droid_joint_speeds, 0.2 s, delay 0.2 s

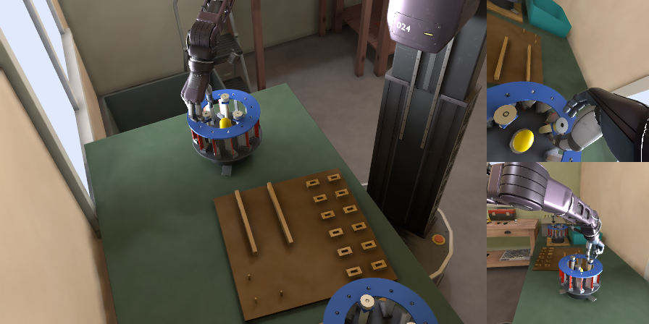R joints 101 74 -122 92 88 -40 9, 487 -389 1043, -14 -3 -99, 97 18 -15, 39, tips 13 14 105, 20 65 106, 5 65 105, -8 34 55, -18 33 50. Torso joints 814. Base. Camera 1107 347 1853, -48 -48 -73, -63 77 -9

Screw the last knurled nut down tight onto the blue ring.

[-0.46, -0.33, 0.53, -0.83, 1.03, -0.99, -2.60, 0.52, 0.000, 0.000, 0.000, 0.000, 0.000, 0.000, 0.000, 0.000, 0.000, 0.000, 0.000, 0.000, 0.000, 0.000, 0.000, 0.000, 0.000, 0.000, 0.00]
